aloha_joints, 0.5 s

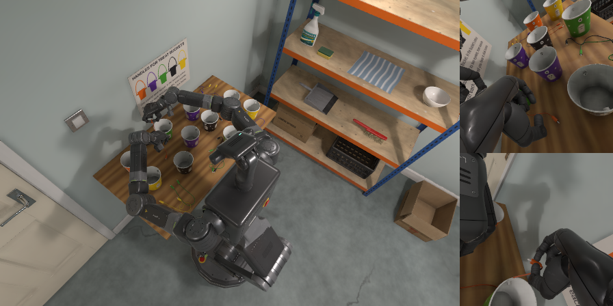R joints 82 27 -75 58 96 -50 -27, 671 -110 977, 12 14 -98, 63 75 18, 0, tips 17 36 107, 19 54 108, 6 45 63, -10 43 56, -22 42 51. L joints 68 10 -56 70 79 -76 -31, 527 -48 940, -6 -1 -100, -17 99 0, 11, tips 17 -28 107, 17 -66 108, 6 -43 74, -10 -40 66, -21 -39 60. Torso joints 301. Base. Camera -151 387 2143, 27 -45 -85, -80 -60 7
[1.194, 0.179, -0.986, 1.217, 1.376, -1.335, -0.539, 0.12, 0.017, -0.028, 0.107, 0.017, -0.066, 0.108, 0.006, -0.043, 0.074, -0.010, -0.040, 0.066, -0.021, -0.039, 0.060, 1.435, 0.467, -1.305, 1.007, 1.681, -0.881, -0.472, 0.00, 0.017, 0.036, 0.107, 0.019, 0.054, 0.108, 0.006, 0.045, 0.063, -0.010, 0.043, 0.056, -0.022, 0.042, 0.051, 0.301, 0.000, 0.000, 0.000]

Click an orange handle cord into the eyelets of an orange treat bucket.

[1.198, 0.161, -0.987, 1.187, 1.370, -1.322, -0.553, 0.12, 0.017, -0.028, 0.107, 0.017, -0.066, 0.108, 0.006, -0.043, 0.074, -0.010, -0.040, 0.066, -0.021, -0.039, 0.059, 1.436, 0.467, -1.306, 1.007, 1.681, -0.881, -0.472, 0.00, 0.020, 0.048, 0.101, 0.022, 0.039, 0.096, 0.006, 0.044, 0.063, -0.011, 0.042, 0.056, -0.021, 0.042, 0.051, 0.301, 0.000, 0.000, 0.000]
